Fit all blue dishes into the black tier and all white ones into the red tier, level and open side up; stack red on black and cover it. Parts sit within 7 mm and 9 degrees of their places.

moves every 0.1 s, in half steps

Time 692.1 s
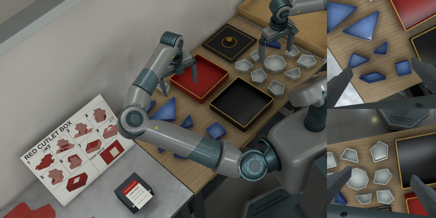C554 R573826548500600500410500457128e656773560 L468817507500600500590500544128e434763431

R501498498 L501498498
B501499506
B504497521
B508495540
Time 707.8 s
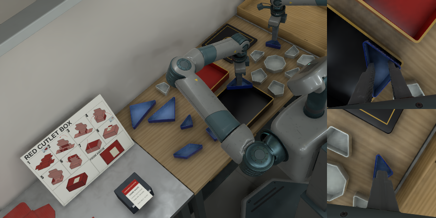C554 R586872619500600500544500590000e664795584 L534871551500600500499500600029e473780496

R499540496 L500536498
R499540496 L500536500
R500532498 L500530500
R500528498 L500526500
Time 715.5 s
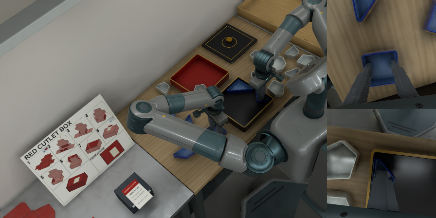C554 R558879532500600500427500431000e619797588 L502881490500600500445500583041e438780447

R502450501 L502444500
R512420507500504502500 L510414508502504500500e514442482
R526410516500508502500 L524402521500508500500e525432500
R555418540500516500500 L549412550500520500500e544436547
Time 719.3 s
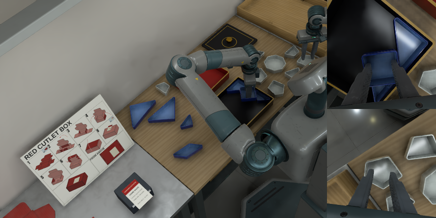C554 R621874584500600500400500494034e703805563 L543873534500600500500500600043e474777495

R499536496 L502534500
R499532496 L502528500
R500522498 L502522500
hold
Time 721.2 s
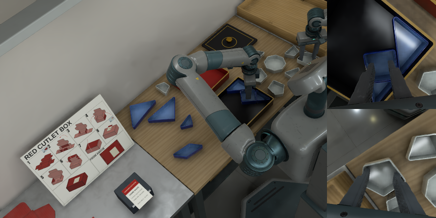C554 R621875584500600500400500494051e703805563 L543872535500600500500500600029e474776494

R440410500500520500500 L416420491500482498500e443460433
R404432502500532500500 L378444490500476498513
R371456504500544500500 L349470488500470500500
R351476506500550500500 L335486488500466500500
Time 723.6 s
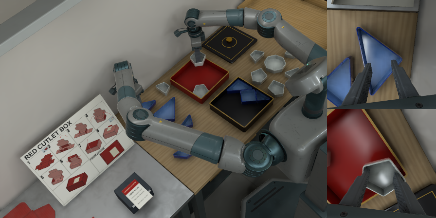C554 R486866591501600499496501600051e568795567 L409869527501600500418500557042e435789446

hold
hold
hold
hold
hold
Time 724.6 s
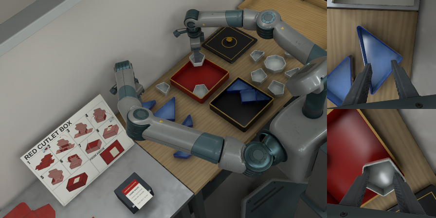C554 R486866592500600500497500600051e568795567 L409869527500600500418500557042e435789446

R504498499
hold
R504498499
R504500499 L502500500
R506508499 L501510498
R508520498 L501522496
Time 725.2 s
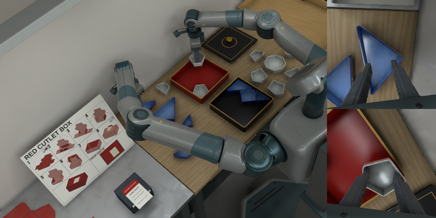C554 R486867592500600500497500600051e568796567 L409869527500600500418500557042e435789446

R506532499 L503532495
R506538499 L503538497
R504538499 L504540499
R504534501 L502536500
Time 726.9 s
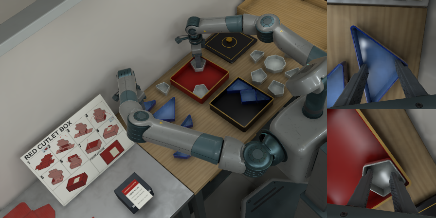C554 R486877593500600500497500600036e568802568 L409881527500600500418500557058e434794447

R504472499500500500471 L504472499500498500504
R508446498 L506446499
R525418494 L512414499500500500500
R552412486500498502500 L526400496
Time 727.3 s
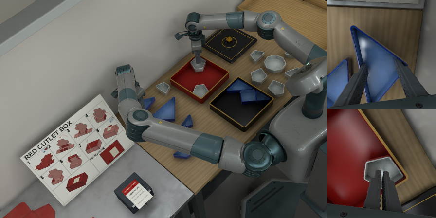C554 R488869592500600500497500600005e569798568 L410873527501600500418500557059e435791446

R588426479500494502500 L558410494
R617450472500492500500 L591430493498504500500
R642474466498490500500e638462564 L623456489498506500500e504460483
R655490461498488499500 L641474487500506500500e505464485
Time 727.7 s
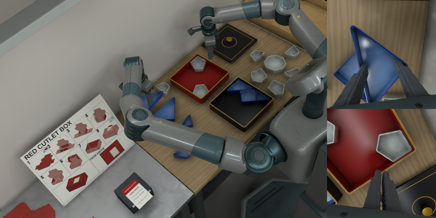C554 R506861588499600501492499600005e588789578 L424862526500600500419500559059e435783442

R667498458498486499500 L654486484500506500500
R670500456498486499500 L663494484500506500500
R672500455498486499500 L667496483500506498500
R673500457498488499500 L667498485500506498500
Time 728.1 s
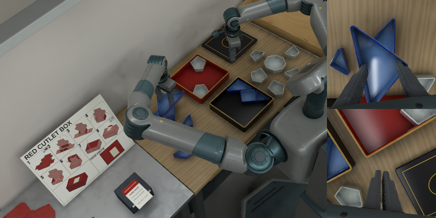C554 R533861581499600501485499599005e615785585 L450861523499600500421499561059e436778440

R671500457498488499500 L667498485500506498500e519474537
R671500457498488499500 L667498485500508498500e526470547
R670500456498486499500 L667498485500508498500
R670502456498486499500e659512485 L665498486500508498500
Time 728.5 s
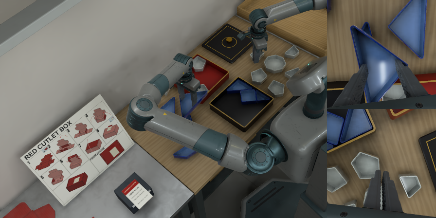C554 R560861575499600501478499597005e642786587 L477861521499600501424499565059e440773446

R669502458500486498500e657514475 L665498486500506498500
R667504458500488498500e656518465 L665498484500506498500
R661512458499488496500 L665498484500506498500
R653518460497488497500 L665498484500506498500
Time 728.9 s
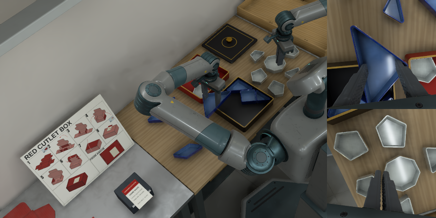C554 R587862568499600501471499596005e668789582 L503861519499600500426499567059e447768458

R626532466498490499500 L663500484500506498500
R595542475498492499500 L659502485500508498500e581476600
R556538483 L653510484e589480600
R526524490 L642518485500506498500e593486597
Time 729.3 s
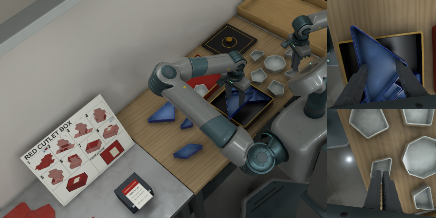C554 R602868564499600500467500594005e686796575 L529862517499600500428499570059e460763475

L618530484500504498500
L587538487500504498500
L553532491
hold
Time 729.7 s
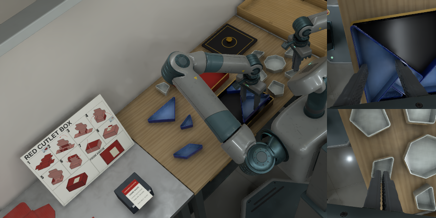C554 R602869564500600500467500594005e686796574 L543868516500600500430500571059e472764487

hold
hold
hold
hold
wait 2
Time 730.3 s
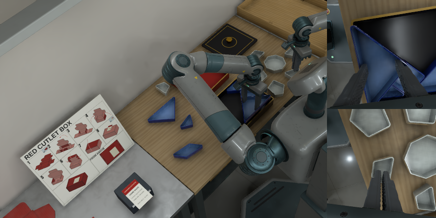C554 R602869564500600500467500594005e686796574 L544868516500600500430500571059e472764488

R497498497
R497498495
hold
hold
hold
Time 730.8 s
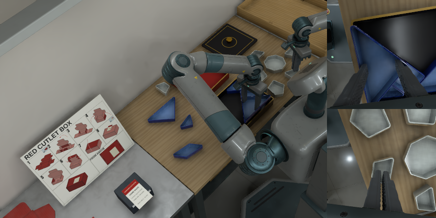C554 R602869564500600500467500594005e686796575 L544868516500600500430500571059e472764488

R500508498 L499508496
R500518500 L497518497
R500532500 L497530497
R500538500 L497536497
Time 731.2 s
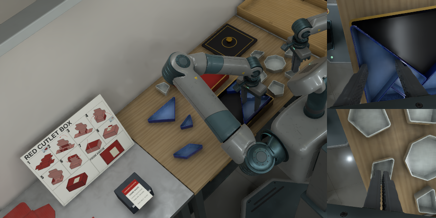C554 R602873564500600500467500594005e686797575 L544872516500600500430500571059e472766489

R500540498 L501538498
R500538498 L504536499
R499532496 L506532499
R500526498e497504503 L504526499
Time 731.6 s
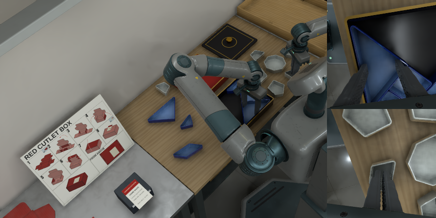C554 R602879564500600500467500594005e685800575 L544878516500600500430500571059e473771492

R500516498 L504516499
L501506498
hold
R499498496
hold
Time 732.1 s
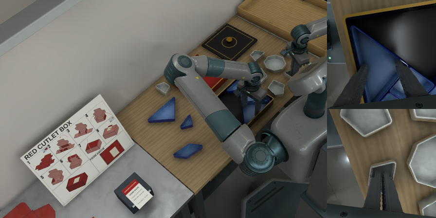C554 R602881564500600500467500594005e685800576 L544879516500600500430500571059e473772493

R499498496500500500517 L500500498500500500490
L500500498500500500490
L500500498500500500493
hold
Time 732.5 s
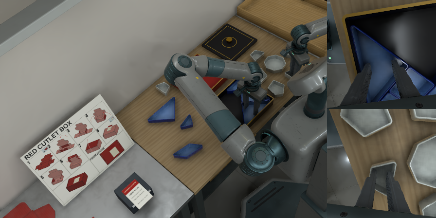C554 R602881564500600500467500594020e685800576 L544879516500600500430500571045e473772493

L499498496
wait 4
L497498497
hold
hold
L499500496
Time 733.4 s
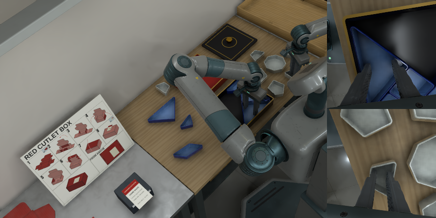C554 R602881564500600500467500594020e685800576 L544879516500600500430500571045e473772492

hold
hold
R500472498502500500505 L500474498500500500497
R498444499 L497446497e499462480
R487412499500504500500 L483418498
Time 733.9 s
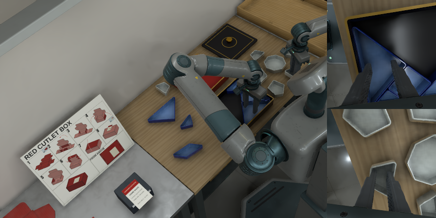C554 R602876565500600500467500594022e685799575 L544875516500600500430500571042e473770491

R469400501500510500500 L464408496
R430412508500522500500 L426420499
R391434518500532500500e388444541 L390440503
R360460523500542498500 L359466505
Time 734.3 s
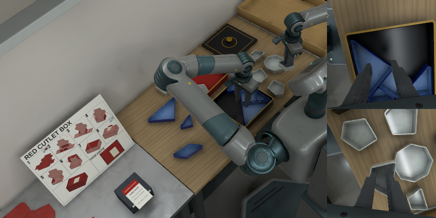C554 R590863567499600500479500598022e676791579 L532862516500600500430500571042e465763480

R342478525500548498500 L343482504
R335490525500550500500 L336492504e413526395
R333496525502552501500 L336496502e422528397
R332498528502552501500 L336498504e431530401
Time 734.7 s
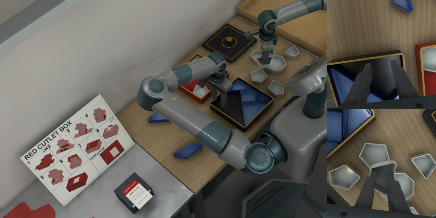C554 R563861571501600500507500600022e650785586 L505861518501600500430501571042e450767462

R330498528502552501500 L336498502e439534408
R328498528500552502500 L335500504e449534414
R330500528500552502500 L335500504e457534424
R332500528503552503500 L336502504e463536433
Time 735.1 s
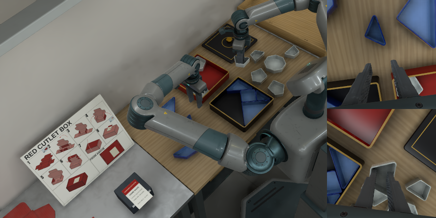C554 R535861576501600499536501593022e622783586 L478861519501600500430501571042e440772447

R336500529503552503500 L341504505e471534445
R340506528503550503500 L347512503e476534458
R350512527502548501500 L357520503
R376522523502540501500 L386532504
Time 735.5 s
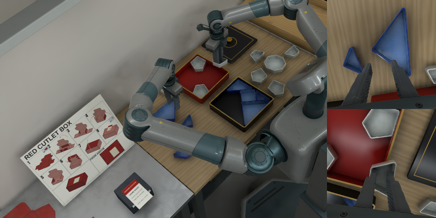C554 R509862581501600499561500580022e597785580 L453864520501600500430501571042e436778438

R408530518502530501500 L418540503
R447526512 L455532502
hold
hold
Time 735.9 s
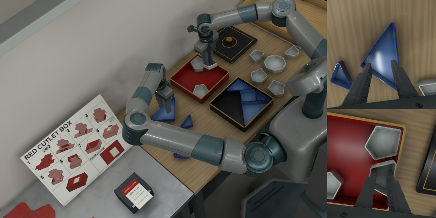C554 R499866583501600500568500573022e584789576 L444869520501600500430501571042e434782437

hold
hold
hold
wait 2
R506498501500502500500 L506496501
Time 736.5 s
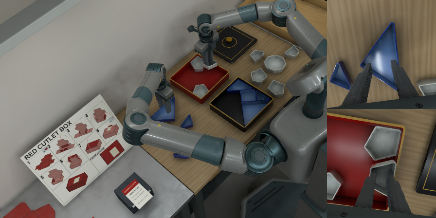C554 R499866583500600500568500573022e585789576 L444869520500600500430500571042e434782437

hold
hold
L504498501
hold
hold
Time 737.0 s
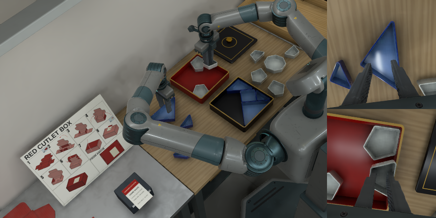C554 R500866583500600500569500573022e585789576 L445869520500600500430500571042e434782438

hold
R504506499 L502508500
R504518499 L501520498
R504530499 L501532498
R504536501 L501538498
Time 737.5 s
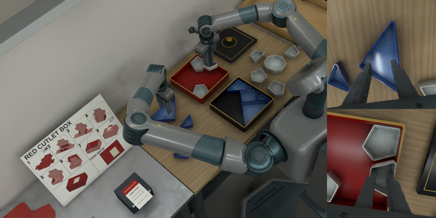C554 R500870583500600500569500573022e585790576 L445872520500600500430500571042e434784438

R502538501500498502500 L504540499
R503536503 L504538499
R501530504 L504534499
R503524503500500500500 L502528500
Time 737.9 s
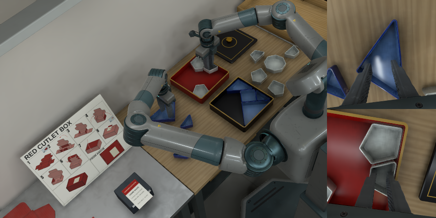C554 R500876584500600500568500573022e585794577 L445879520500600500430500571042e433787439

R502516501 L502516500
hold
hold
L504498499
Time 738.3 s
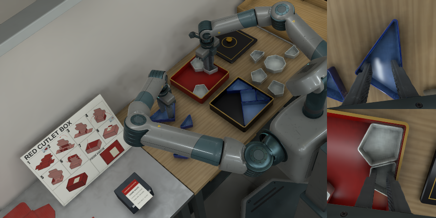C554 R500877584500600500568500573022e584795577 L445881520500600500430500571042e433788439

R502498500500500500490 L504498499500500500518
hold
hold
hold
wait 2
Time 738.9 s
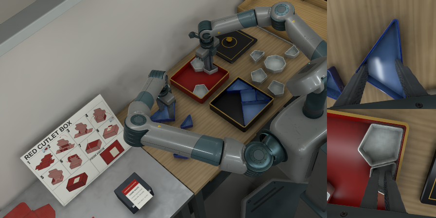C554 R500877584500600500568500573012e584795577 L445881520500600500430500571059e433788439

R504472499500500500496 L502474500500500500504e505484503
R506446501500498502500 L504448499
R522418505500486502500 L510418500500496502500
R545410510500472500500 L524402498500488502500
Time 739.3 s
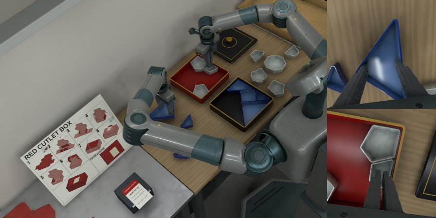C554 R501869584500600500565500576005e586792577 L445873520500600500429500570059e434785439

R578426518500448500500 L557410497500470502500
R603452527500430500500e594474533 L594428496500448500500
R623476535500414500500 L626456495500430500500
R632490537500408500500 L647474494500420500500e528450541
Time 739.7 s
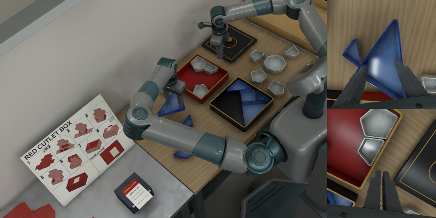C554 R517861589499600501532499595005e600786582 L460862520500600500412499547060e436776439

R636496538500404498500 L654488492500414500500e535450553
R636498536500404498500 L658494491500410498500e542448564
R636500536500404498500 L660496491500408498500
R634502536500404498500 L660498491500408498500
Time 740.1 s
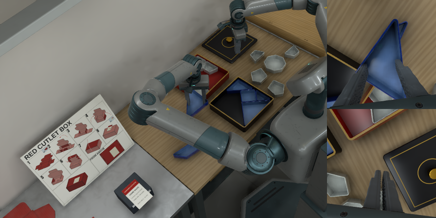C554 R539861595499600501478499598005e622787587 L486861519500600500400500499060e443767448

R630510535500406498500 L658500489500410500500
R621518533500412498500 L656504490500410500500
R599532526500428498500 L650510491500414500500e582452594
R574542517500448498500 L638518492501420498500e585460591
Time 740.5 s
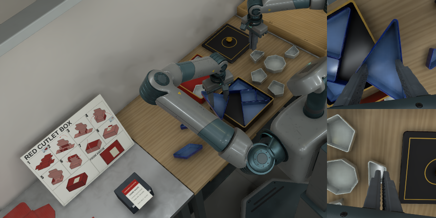C554 R558865600499600500436499577005e641792588 L511862518499600500413499451060e454759463

R543536508500470498500 L609530493501436498500
R519520502500486500500 L578536492501454498500
L544530494500474498500
L519516495
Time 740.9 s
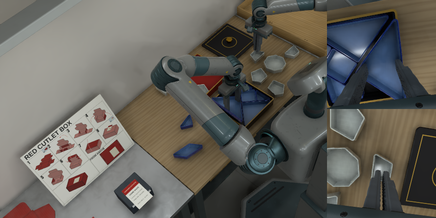C554 R562869601499600500429500570005e646795588 L524868517500600500428500431060e465755474

hold
L501498498500498500500
hold
hold
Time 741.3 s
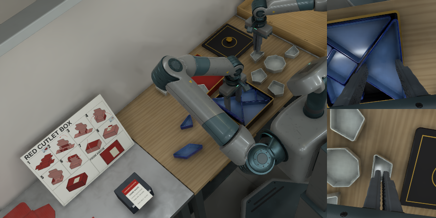C554 R562869601499600500429500570005e646795588 L524868517500600500429500430060e465756475

hold
R500498498 L499498496
hold
R497498497
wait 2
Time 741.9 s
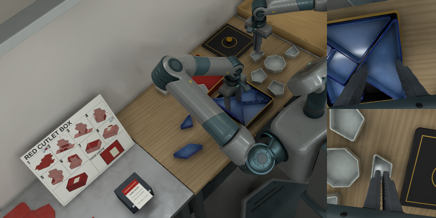C554 R561869601499600500429500570005e646795588 L524868517500600500429500430060e465756475

R497496497
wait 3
R501508498500498500500 L500508498
R501520498 L500518498
R501534498 L500530498
